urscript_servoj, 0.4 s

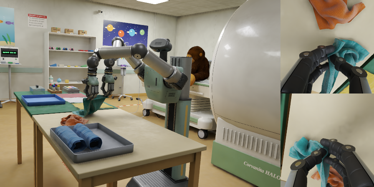R joints 139 15 -120 109 -62 37 57, 476 -61 955, 4 -3 -100, -55 83 -5, 2, tips 0 -10 144, 23 -5 144, 0 9 148, -23 -2 144. L joints 124 2 -122 68 -73 42 -83, 617 25 949, 2 -4 -100, 55 -83 4, 3, tips 0 15 144, 23 6 144, 0 -6 147, -23 2 145. Torso joints 574. Base. Camera 1068 1606 1233, -45 -88 -15, -89 45 5
servoj([2.4279, 0.2584, -2.0936, 1.8991, -1.0850, 0.6538, 0.9996]) # right
rq_move(252) # right
set_thumb([0.000, -0.010, 0.144]) # right
set_index([0.023, -0.005, 0.144]) # right
set_middle([0.000, 0.009, 0.148]) # right
set_ring([-0.023, -0.002, 0.144]) # right
servoj([2.1651, 0.0317, -2.1224, 1.1818, -1.2659, 0.7353, -1.4433]) # left
rq_move(249) # left
set_thumb([0.000, 0.015, 0.144]) # left
set_index([0.023, 0.006, 0.144]) # left
set_middle([0.000, -0.006, 0.147]) # left
set_ring([-0.023, 0.002, 0.145]) # left
set_torso([0.574])
set_base([0.000, 0.000, 0.0000])

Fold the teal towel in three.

servoj([2.5746, 0.2499, -2.0991, 1.9366, -1.1332, 0.6977, 0.7727]) # right
rq_move(255) # right
set_thumb([0.000, 0.003, 0.138]) # right
set_index([0.023, -0.007, 0.143]) # right
set_middle([0.000, -0.003, 0.143]) # right
set_ring([-0.023, -0.003, 0.144]) # right
servoj([2.2681, 0.2164, -1.9996, 1.4394, -1.2532, 0.6363, -1.1168]) # left
rq_move(255) # left
set_thumb([0.000, 0.002, 0.139]) # left
set_index([0.023, 0.007, 0.143]) # left
set_middle([0.000, 0.004, 0.143]) # left
set_ring([-0.023, 0.007, 0.143]) # left
set_base([0.000, 0.000, 0.0001])
